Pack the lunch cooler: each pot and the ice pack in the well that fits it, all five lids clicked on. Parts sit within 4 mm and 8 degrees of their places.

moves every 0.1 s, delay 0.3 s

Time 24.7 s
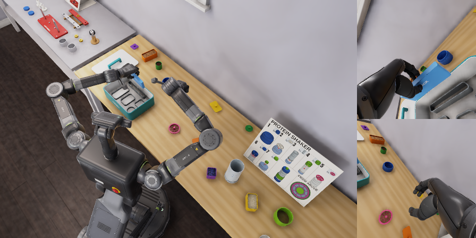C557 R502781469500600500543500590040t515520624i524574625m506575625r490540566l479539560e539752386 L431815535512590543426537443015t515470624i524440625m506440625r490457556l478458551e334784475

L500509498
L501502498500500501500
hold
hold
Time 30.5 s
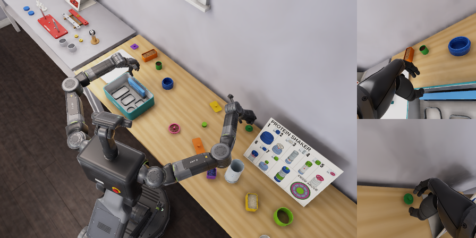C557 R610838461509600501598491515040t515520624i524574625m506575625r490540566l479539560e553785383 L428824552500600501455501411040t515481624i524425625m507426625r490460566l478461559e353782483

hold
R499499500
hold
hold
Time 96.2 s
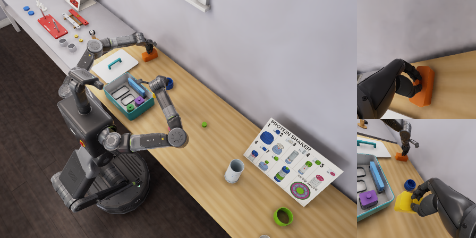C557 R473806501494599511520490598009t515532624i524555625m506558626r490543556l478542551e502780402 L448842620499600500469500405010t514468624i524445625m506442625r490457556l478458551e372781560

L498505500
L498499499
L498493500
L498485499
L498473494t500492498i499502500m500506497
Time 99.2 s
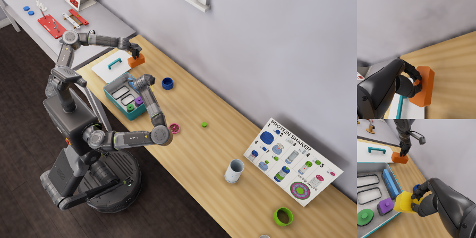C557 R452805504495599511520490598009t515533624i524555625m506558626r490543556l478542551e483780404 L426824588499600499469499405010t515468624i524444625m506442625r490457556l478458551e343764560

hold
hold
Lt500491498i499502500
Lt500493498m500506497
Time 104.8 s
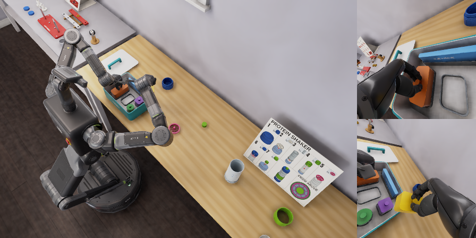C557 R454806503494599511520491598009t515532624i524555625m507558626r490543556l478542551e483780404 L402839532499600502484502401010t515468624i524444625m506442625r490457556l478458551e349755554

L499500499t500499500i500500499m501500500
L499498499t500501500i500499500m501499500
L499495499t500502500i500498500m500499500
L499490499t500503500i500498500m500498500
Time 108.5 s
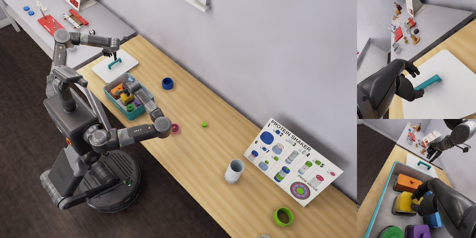C557 R418836516486599507458488590010t515532624i524555625m507558625r490543556l478542551e481799427 L384833596500600500571500430041t514481624i524425625m507426625r490460566l479461560e327763562

R492507501498501490500
R495505501
hold
R502502499500500499500
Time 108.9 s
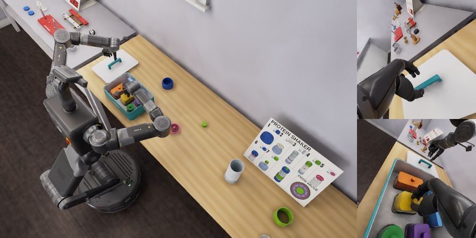C557 R417838516492600505457492590009t515533624i524555625m507558626r490543556l478542551e480798430 L384833596500600500571500430041t514481624i524425625m507426625r490460566l479461560e327763562

hold
R501502499500500500500t499510497m499492496 L500499499
R501501499t500504499i500499500m500496499 L500502499
R501500499t500499500i500501500m500501500 L501507499e499508503
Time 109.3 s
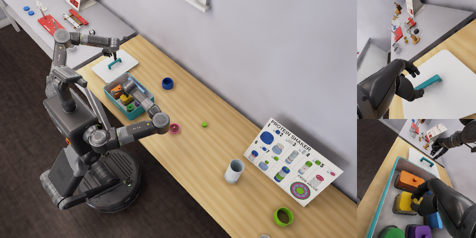C557 R416839516498600504457495590009t515533624i524556625m507558626r490543556l478542551e479796433 L384833596500600500571500430041t514481624i524425625m507426625r490460566l479461560e328764562

R501497499m500501500e500495500 L500509499e500511504
R501494499t500498500i500502500m500502500 L500509498e500511504
R501487499t499498500i500502500m500502500 L500505498e501505502
R500481497t499496500i500505500m500505500 Le500503501
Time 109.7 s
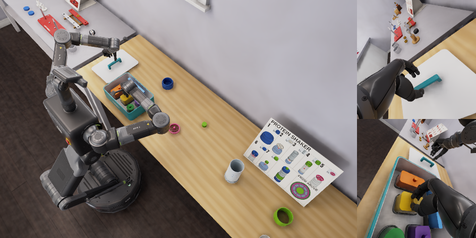C557 R416839516498600504457495590011t516532624i525556625m507559626r490543556l478542551e479796433 L384835596500600500571500430041t514481624i524425625m507426625r490460566l479461560e328765562

R506478493500504500500t499491500i500512500m500510500r500500503l500499501
R515480489499510500500t500488500i499515500m500513499r500499504l501498505
R527481483499517500500t500492500r501496505l501499504
R537484476499522500500t500497500r500498506l501499506
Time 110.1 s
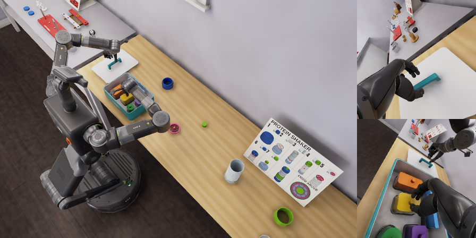C557 R417834516498600504457495590019t515528625i525560625m507563626r490543556l478542551e480792432 L384838596500600500571500430041t514481624i524425625m507426625r490460566l479461560e327768563

R543486472500526499500m499501500r500500504
R546488471499528499500r500501503l500499504
R546489471499528500500r500500502l500500502
R546490472499528500500
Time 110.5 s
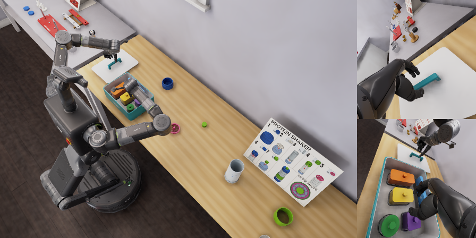C557 R427828510498600503477496597040t515519625i524574625m507575625r490540562l478540555e482788423 L384838596500600500571500430041t514481624i524425625m507426625r490460566l479461560e327768563

R545491472498528500500e499491467
R546491472498528500500r500500501
R545491471499528500500
R544492472499528500500
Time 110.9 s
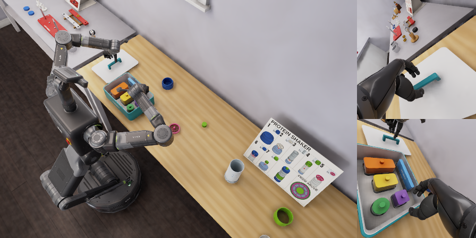C557 R445823498500600503517497599040t515519625i524574625m506574625r490540565l478539559e484786406 L384838595500600500571500430041t514481624i524425625m507426625r490460566l479461560e327768563

R540492475498525499500
R535493479498521499500
R524495484499515500500
R515496490500510500500
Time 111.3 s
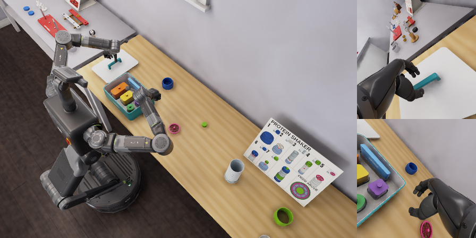C557 R464820487500600502554499584040t515519625i524574625m506574625r490540566l478539559e483784393 L384838595500600500571500430041t514481624i524425625m507426625r490460566l479461560e327768563

R507497495
hold
hold
hold
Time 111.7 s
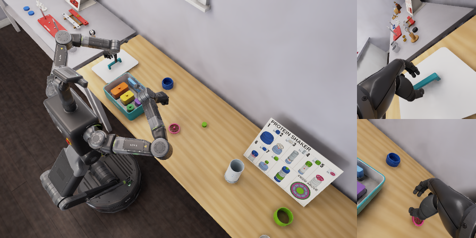C557 R475818480500600501572500569040t515519625i524574625m506574625r490540566l478539559e482783388 L384838595500600500571500430041t514481624i524425625m507426625r490460566l479461560e327768563

hold
hold
R498499500
hold
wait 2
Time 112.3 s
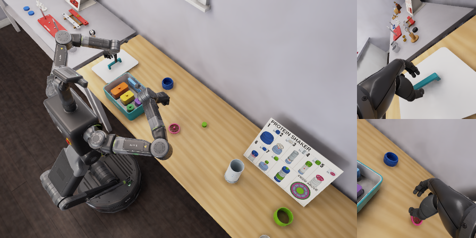C557 R476818480500600500573500568040t515519625i524574625m506574625r490540566l478539559e482783388 L384838595500600500571500430041t514481624i524425625m507426625r490460566l479461560e327768563

L499505500t501495500i500504500m500505500
L499512501i500505500
L499515501500499501500t500495500m500505500
L499513501t500496500i500505500m500505500
L500507500t500496500i500505500m500505500
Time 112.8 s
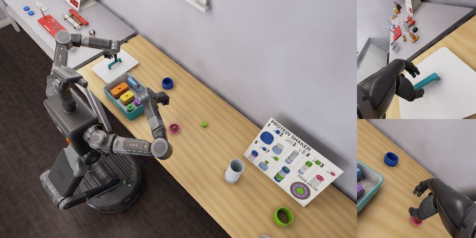C557 R476818480500600500573500568040t515519625i524574625m506574625r490540566l478539559e482783388 L384838595500600500571500430039t515480624i524426625m507427625r490460566l479461560e327768563

Lt500496500i500505500m500505500
Lt500496500i500505500m500505500
Lt500496500i500505500m500505500
Lt500496500i500505500m500505500
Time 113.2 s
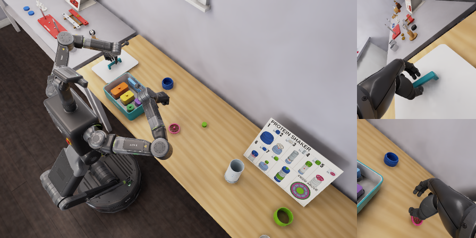C557 R476818480500600500573500568040t515519625i524574625m506574625r490540566l478539559e482783388 L384844596499600500572500430026t515475624i524433625m506434625r490460566l479461560e329770564

Lt500496500i500505500m500505500
Lt500501500i500505500m500501500
Lt500497499i499501499m500502499
Lt500492498i499502499m500503498r500500499l500500499
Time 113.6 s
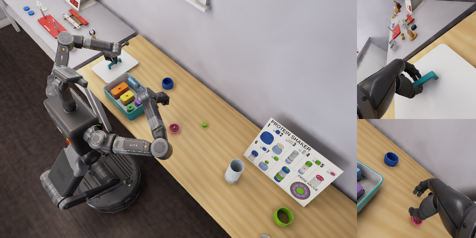C557 R476818480500600500573500568040t515519625i524574625m506574625r490540566l478539559e482783388 L384844596499600500572500430017t515471625i524439625m507439626r490460566l479461560e329770564

Lt501487497i499503499m499505498r500500497l500500497
Lt501487497i499505499m499506498l501500497
L499497499i499506498r500500497
L499493499m500507497r500500497l501499498
L499486499l500500498
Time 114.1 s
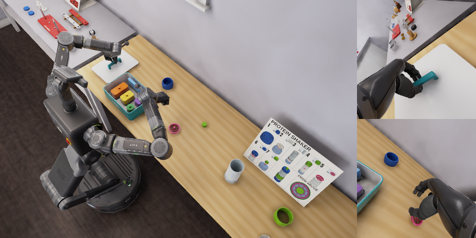C557 R476818480500600500573500568040t515519625i524574625m506574625r490540566l478539559e482783388 L384844596499600500572500430014t515470624i524440625m507441625r490460565l479461559e329770564

L500476499500501499500t501488496r500500497l500500498
L501464495500503500500r500500497l500500498
L504451490500507500500e493479492
L507448482500512500500r500499497l500499498e492476490
